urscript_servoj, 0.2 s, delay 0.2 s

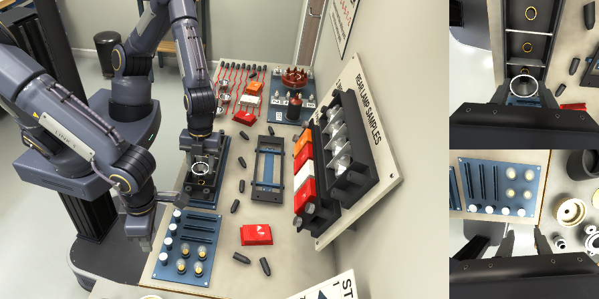R joints 16 17 -1 108 -25 52 -21, 403 -347 133, 0 0 -100, 34 -94 0, 37. L joints -31 47 4 99 -22 43 -29, 414 -59 88, 2 -12 -99, 99 17 0, 52. Torso joints 524. Base. Camera 681 -679 773, -22 71 -67, 95 31 2
servoj([0.2724, 0.2968, -0.0165, 1.8813, -0.4300, 0.9030, -0.3743]) # right
rq_move(168) # right
servoj([-0.5466, 0.8198, 0.0726, 1.7299, -0.3791, 0.7445, -0.5079]) # left
rq_move(135) # left
set_torso([0.524])
set_base([0.000, 0.000, 0.0000])

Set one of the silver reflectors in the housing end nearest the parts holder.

servoj([-0.5426, 0.8427, 0.0666, 1.7311, -0.3854, 0.7183, -0.5056]) # left
rq_move(157) # left
